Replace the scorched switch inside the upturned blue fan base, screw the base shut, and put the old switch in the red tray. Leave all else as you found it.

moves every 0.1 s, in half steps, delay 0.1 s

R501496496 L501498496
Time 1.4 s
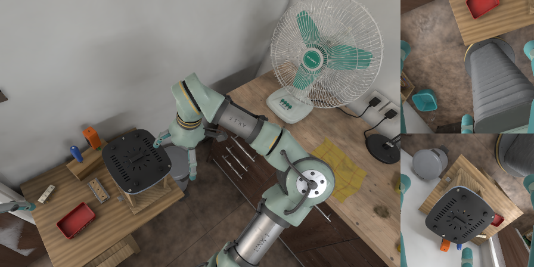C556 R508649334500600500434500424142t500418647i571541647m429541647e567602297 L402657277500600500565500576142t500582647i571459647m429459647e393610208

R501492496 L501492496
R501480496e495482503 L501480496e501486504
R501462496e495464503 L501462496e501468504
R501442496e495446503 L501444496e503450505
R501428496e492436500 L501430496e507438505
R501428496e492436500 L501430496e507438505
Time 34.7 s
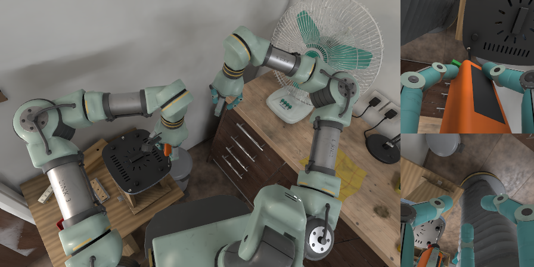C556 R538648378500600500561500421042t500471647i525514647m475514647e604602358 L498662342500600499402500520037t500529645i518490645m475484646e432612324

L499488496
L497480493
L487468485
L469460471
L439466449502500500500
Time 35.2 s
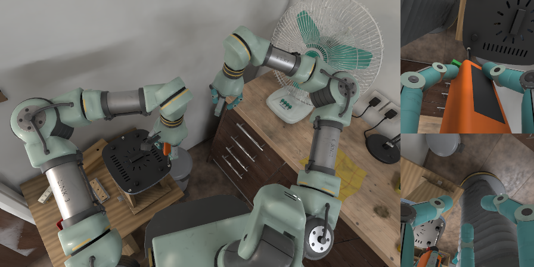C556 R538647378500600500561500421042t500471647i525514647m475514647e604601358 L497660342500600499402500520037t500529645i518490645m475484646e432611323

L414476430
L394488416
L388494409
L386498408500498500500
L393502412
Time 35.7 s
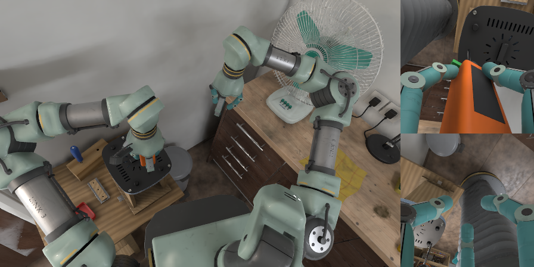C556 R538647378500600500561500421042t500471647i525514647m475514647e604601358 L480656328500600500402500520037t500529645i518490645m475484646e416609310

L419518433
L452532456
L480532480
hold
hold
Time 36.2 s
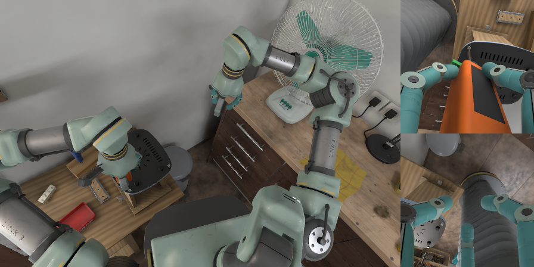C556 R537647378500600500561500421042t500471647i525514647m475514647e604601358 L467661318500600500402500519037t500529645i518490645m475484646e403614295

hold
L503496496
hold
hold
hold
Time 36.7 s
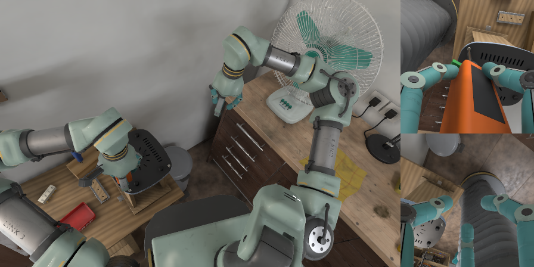C556 R538647378500600500561500421042t500471647i525514647m475514647e604601358 L467662318500600500402500519037t500529645i518490645m475484646e402615295

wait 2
L504500499
L506504499
L506508499
L504512499
L502514498
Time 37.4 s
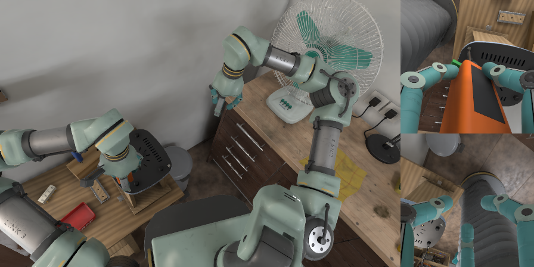C556 R538647378500600500561500421042t500471647i525514647m475514647e604601358 L468663318500600500402500519037t500529645i518490645m475484646e403616296

L503516496
L503512496
hold
hold
hold
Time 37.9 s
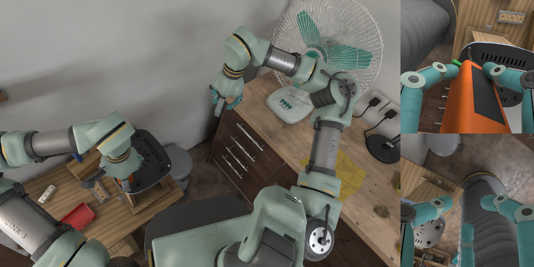C556 R538647378500600500561500421042t500471647i525514647m475514647e604601358 L468664318499600500402499519037t500529645i518491645m475484646e403616296

hold
hold
L500512498
hold
L500512498
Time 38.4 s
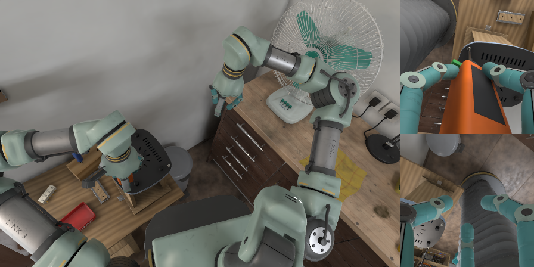C556 R538648378500600500561500421042t500471647i525514647m475514647e604602358 L468664318499600500402499519037t500529645i518491645m475484646e403616296

hold
hold
L500512498
hold
hold
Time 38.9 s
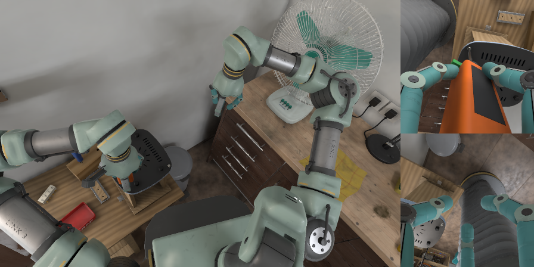C556 R538647378500600500561500421042t500471647i525514647m475514647e604602358 L468663318499600500402499519037t500529645i518491645m475484646e403616296

hold
hold
hold
hold
hold
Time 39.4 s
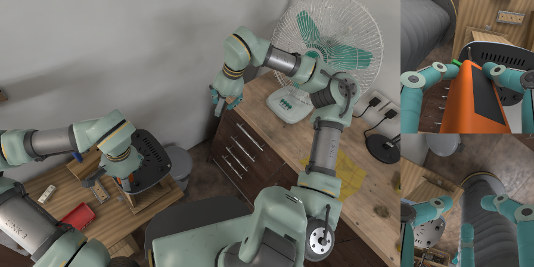C556 R538647378500600500561500421042t500471647i525514647m475514647e604602358 L468663318499600500402499519037t500529645i518491645m476484646e403616296

hold
hold
hold
L498518498
hold
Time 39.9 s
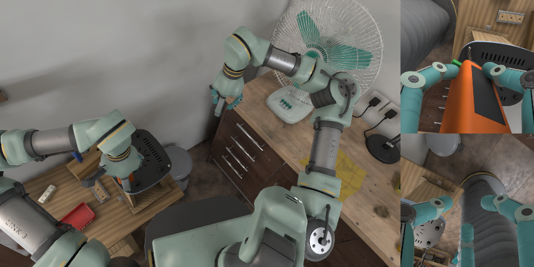C556 R538647378500600500561500421042t500471647i525514647m475514647e604602358 L468663318499600500402499519037t500529645i518491645m476484646e403616296

hold
hold
hold
hold
hold
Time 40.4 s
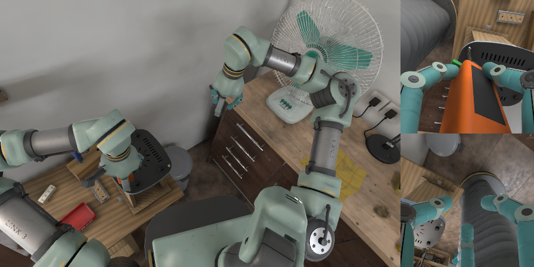C556 R538647378500600500561500421042t500471647i525514647m475514647e604602358 L468663318499600500402499519037t500529645i518491645m476484646e403616296

L502512498
L502506498
L504500499
L502494498
L503492496
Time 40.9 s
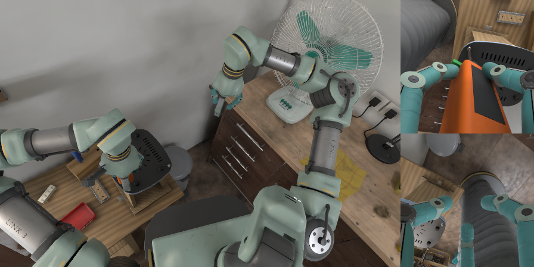C556 R538648378500600500561500421042t500471647i525514647m475514647e604602358 L468662318499600500402499519037t500529645i518491645m476484646e403615296

L503490496
L503486496
L502478498502500498500
L494462509502496498500
L479450526500492498500
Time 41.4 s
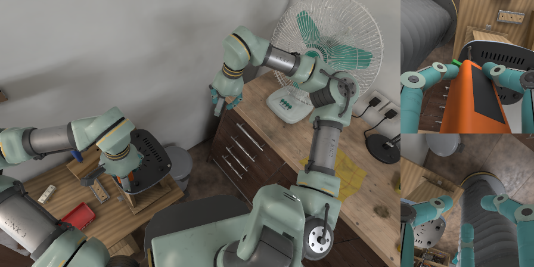C556 R538647378500600500561500421042t500471647i525514647m475514647e604601358 L468661318500600500402500519037t500529645i518491645m475484646e403615296

L452454560500484500500
L425470589500476500500
L407486612500470500500
L398494623502466500500
L396498626502464500500
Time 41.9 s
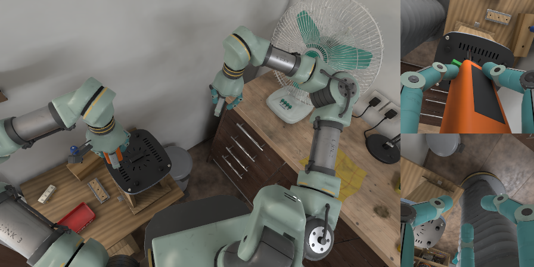C556 R538647378500600500561500421042t500471647i525514647m475514647e604601358 L457655332501600500400501506037t500529645i518491645m475484646e402612292

R495500495 L396498626502464502500
R463518479 L396496626502464502500
R424536463 L396496626502466502500
R392554448 L395496628502466502500
R374560445 L394498626502466502500
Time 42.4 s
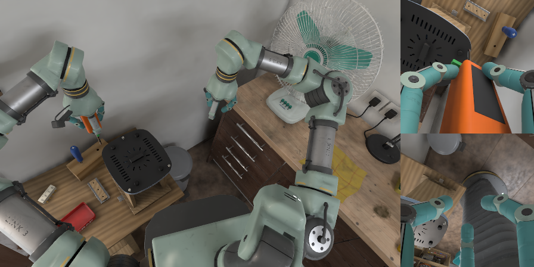C556 R531651375500600500561500421042t500471647i525514647m475514647e601603360 L436655357501600499402501482037t500529645i518491645m475484646e404611295

R373562442 L399506621502466502500
R377560443 L407518612502466502500
R379560442 L430554586502474502500
R379560442 L459596555
R375562441 L483634525
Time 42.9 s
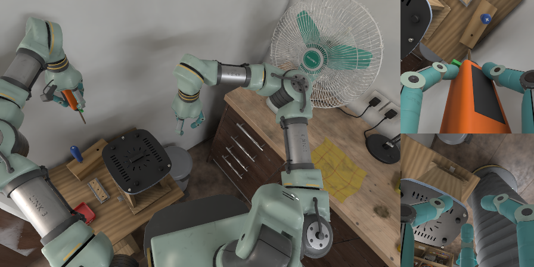C556 R506663365501600500561500421042t500471647i525514647m475514647e579609364 L417659379501600499408501462037t500529645i518491645m475484646e414612308

R373564440 L496654507
R377570441 L500660500
R383580440 L503662496
R393590442 L505662497502500500500
R401596444 L507658497
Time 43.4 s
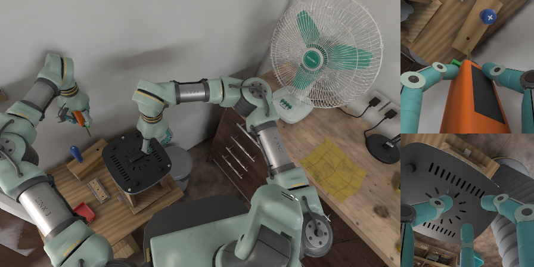C556 R482677354501600500561499421042t500471647i525514647m475514647e554618362 L415690381500600500408500461037t500529645i518491645m475484646e411629311

R429576457 L507620497
R456544473 L505570497
R484516487
R499502494
hold
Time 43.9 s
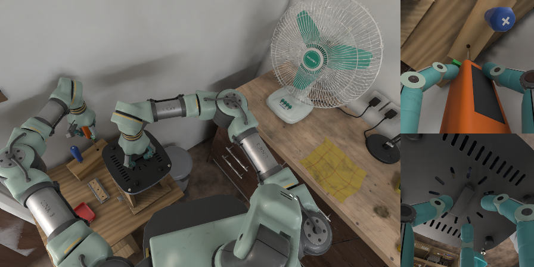C556 R470689347500600500561500421042t500471647i525514647m475514647e540627358 L415709381501600500408500460037t500529645i518491645m475484646e410643311

hold
hold
hold
hold
R504496499
hold
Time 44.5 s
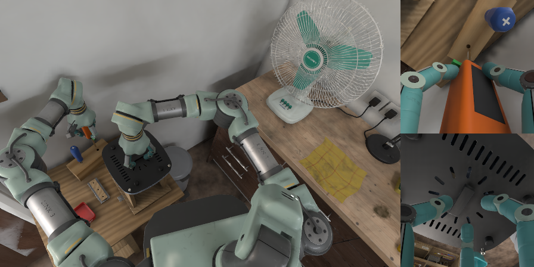C556 R470689347500600500561500421042t500471647i525514647m475514647e540627358 L415709381500600500408501460037t500529645i518491645m475484646e410643311

hold
hold
R504510501 L504510499
R503522505 L506526499
R503528505 L506540499500498500500
R504526503 L504544499
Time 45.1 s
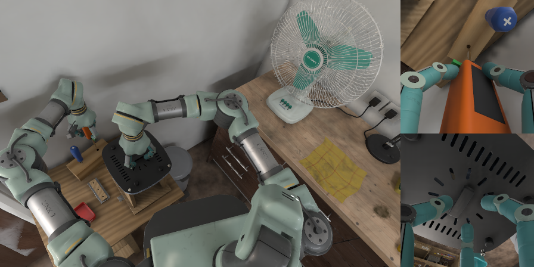C556 R470690348500600500562500421042t500471647i525514647m475514647e540628358 L416711381500600500408500461037t500529645i518491645m475484646e410644311

Re498524502 L503550496
L503556496
L503562496
L502564498
Ri501501500m499501500 L504556499
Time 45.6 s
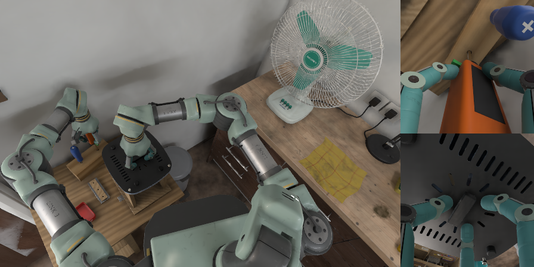C556 R470693348500600500561500421042t500471647i525514647m475514647e540631358 L416722381501600500408501460037t500529645i518491645m475484646e412650312

L503544496
L503524496
L503510496
hold
hold
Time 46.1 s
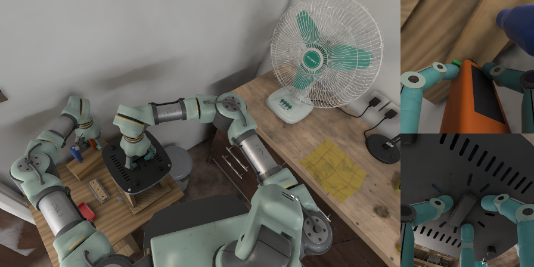C556 R470693348500600500561500421042t500471647i525514646m475514646e540631358 L416731381501600500408501460037t500529645i518491645m475484646e413656312

hold
hold
Rm498501500
hold
L503492496
hold
Ri502501501m500500501
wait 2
Rt500505500i496498500m504497500 L502496498t500486495i484509491m518511492
Rm504497500 Lt500501500i499500500m501500500
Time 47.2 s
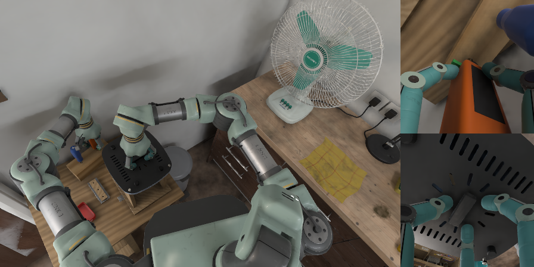C556 R470693348500600500562500421043t500471647i525514647m475515647e540631358 L416731381501600500408501460037t500529645i518491645m475484646e413656312

Rt500505500m505497500 Lt500501500i501499500m499499500
Rt500505500i496498500m505498500 Lt500502500i502499500m498499500
Rt500505500i496498500m504498500 Lt500503500i502499500m497499500
Rt500505500i496498500m504498500 Lt500508500i510494500m493497500
Rt500499500i496497500m504497500 Lt500511500i514491500m491496500
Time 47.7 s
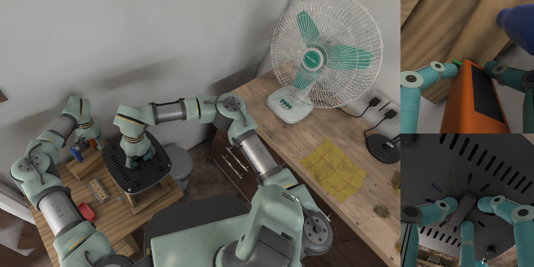C556 R470693348500600500562500421030t500478647i520512647m480512647e540631358 L416731382501600500408501460043t500533646i521489646m473482646e413656312

Ri496497500m504497500 Lt500507500m494498500
Rt500498500i496497500m504497500 Lt500502501i508495501
Ri496498500m504498500
Ri496498500m505498500
Ri495498500m505498500
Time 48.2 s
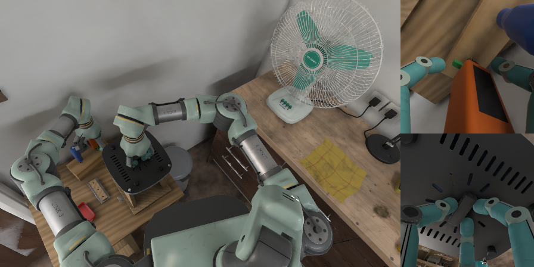C556 R470693348500600500562500421022t500477647i515508647m485508647e540631358 L416731382501600500408501460065t500541647i535480647m465480646e413656312

Ri495497500m500500499 Li500499500
Ri495497500m499500500
Ri495497500
Ri495497499
Rt500511495i488492492m512493493
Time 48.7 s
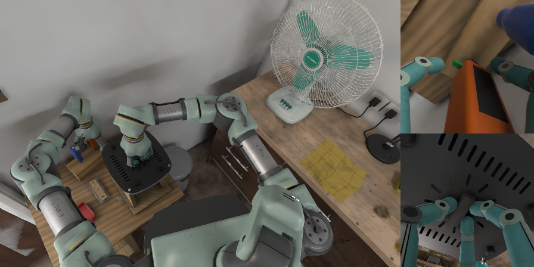C556 R470693348500600500561500421018t500476647i510506647m486508647e540631358 L416731382500600500408501460065t500541647i535479647m465480646e413656312

Rt500522489i478486482m524486483
Rt500529484i471481473m531482475
Rt500527485i475481476m524484480
Rm522483481 L503486496
R503496496t500525486m524484479 L503466496
R503492496i476480477 L503434496
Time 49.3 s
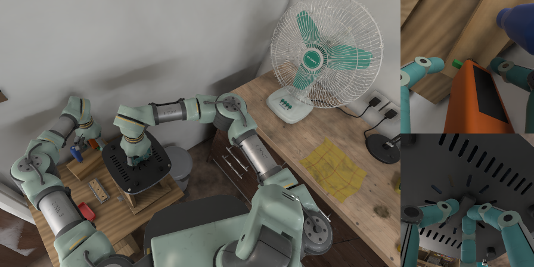C556 R470694348500600500561500421008t500480645i505506644m494506643e540632358 L416731382501600500408501460066t500541647i535479647m465480646e413656312

R503488496 L502396498
R503484496 L503368496
R503480496 L504352499
R502476498 L505370497
R502474498 L505414497
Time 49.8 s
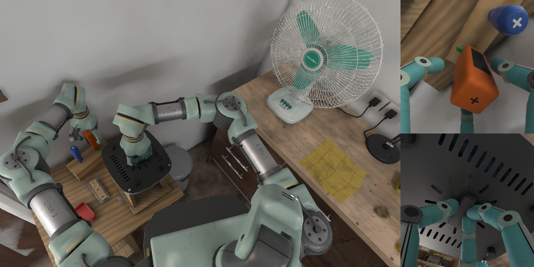C556 R470692348500600500561500421008t500480645i505506644m494506643e540631358 L416713382500600500409501460066t500541647i535479647m465480646e410645311

R502476498
R502482498t500526485i477479477
L502494498
hold
hold
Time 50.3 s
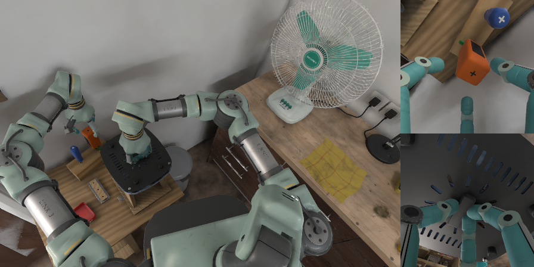C556 R470689348500600500562500421008t500480645i505505645m495506643e540628358 L416702382501600500409501460066t500541647i535479647m465480646e410639311

hold
hold
R513464505500502502500 Lt500495500i496503500m503502500
R526436515499504504500i478478477 Lm504503500
R555432533 Lt500494500i495503500
R580452548 L505488497t500494500i495503500m504502500
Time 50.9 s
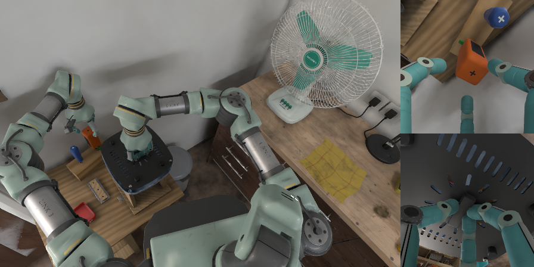C556 R472683350499600500560500420008t500480645i505505645m495506643e541626359 L416702382501600500408501460058t500537647i532481647m468481646e410639311

R600476560 L507448493i495503500m504502500
R607488566 L510400490m504502500
R609494568 L518364481t500493498i492504497m507504498
R609494566 L529354469t500499500i499500500m502501500
R609494566 L554376445500494500500
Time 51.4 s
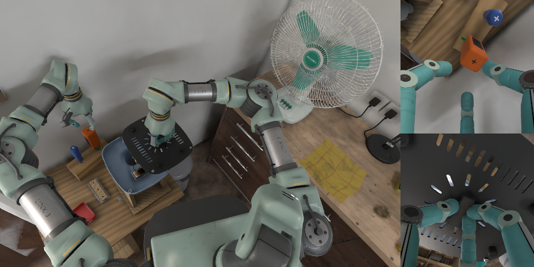C556 R490679362498600500560501420008t500480645i505505645m495506643e560622365 L417688380500600500408501460042t500529646i525486646m474485646e409632310

R609494566t499526485i479477477 L581408422500488500500
R609494568 L602444404498484500500
R609494568 L615470394498482500500t500501500
R611494569 L619484391498482500500
R605494566 L620490389498482500500
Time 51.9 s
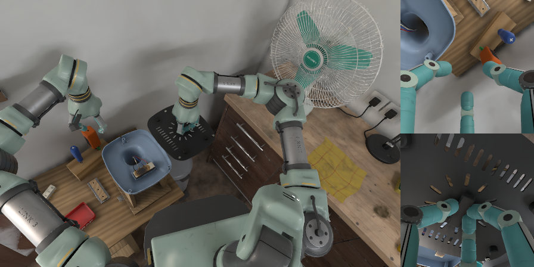C556 R509679374498600500560501420008t500479646i506505645m495505643e580621367 L431674367500600501411500454045t500530647i526484647m474485646e405623302

R578494548 L622492389498482500500
L622494387498482500500
L622500389498482500500
Rt499527485i479477478 L619512395498482500500
L606548415
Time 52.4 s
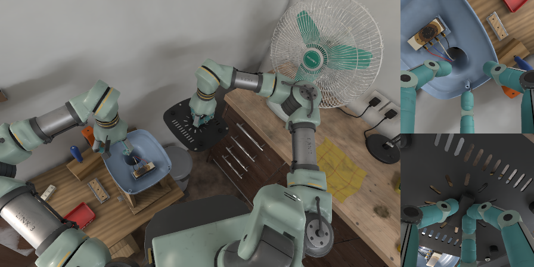C556 R523678383498600500560501420008t500479646i506505645m495505643e592620367 L457673344499600500418500442046t500531647i526484647m474485646e403625300

L592580439498492498500
L564576466
L536548483
hold
hold
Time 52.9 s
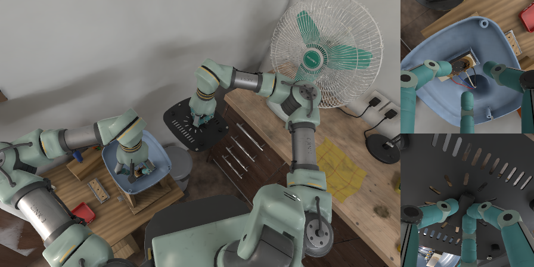C556 R523679384499600500560501420008t500479646i506504645m496505642e592620367 L471684335500600500421500438046t500531647i527484647m474485646e407634308

hold
hold
hold
R502498498
L500500500
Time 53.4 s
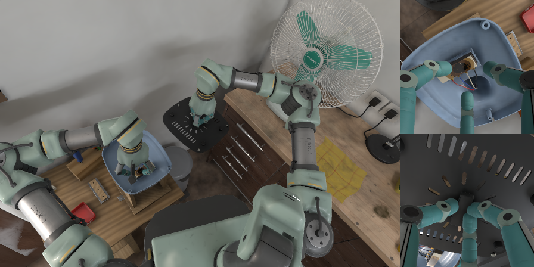C556 R523678383499600500560501420008t500479646i508504645m498505642e592620367 L471684335500600500421500438046t500531647i526484647m474485646e408635308

hold
Rt499527484m517485482
hold
hold
Rt499527484i474480476m516485483 L502518498
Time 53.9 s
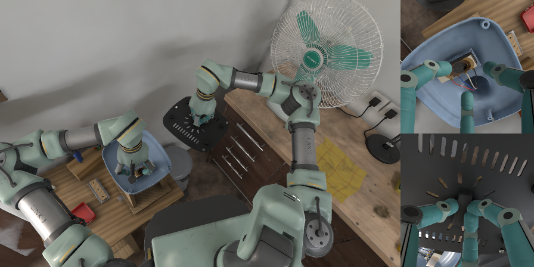C556 R523679383499600500560501420008t500479646i510503646m501505640e592620367 L471685335500600500421500438046t500531647i526484647m474485646e407635308

L502538500
L502556500
L502560502
L502552500
L502540500
